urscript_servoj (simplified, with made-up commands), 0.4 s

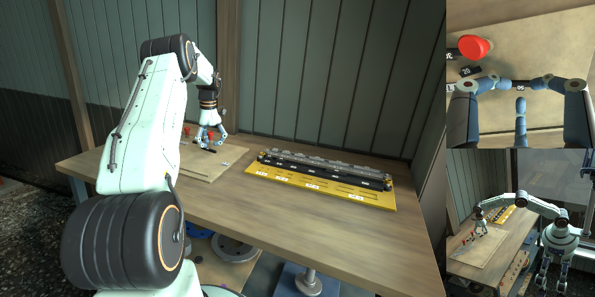R joints 70 48 59 11 70 147, 210 -606 32, 0 0 -100, -76 64 0, 34, tips 0 -25 133, 22 12 132, -21 13 133. Torso joints 166. Base. Camera -267 171 414, 43 -81 -40, -88 -47 0
servoj([1.2195, 0.8406, 1.0235, 0.1916, 1.2189, 2.5620])
rq_move(195)
set_thumb([0.000, -0.025, 0.133])
set_index([0.022, 0.012, 0.132])
set_middle([-0.021, 0.013, 0.133])
set_torso([0.166])
set_base([0.000, 0.000, 0.0000])

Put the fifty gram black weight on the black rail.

servoj([1.2132, 0.8654, 1.0459, 0.1949, 1.1725, 2.5740])
rq_move(194)
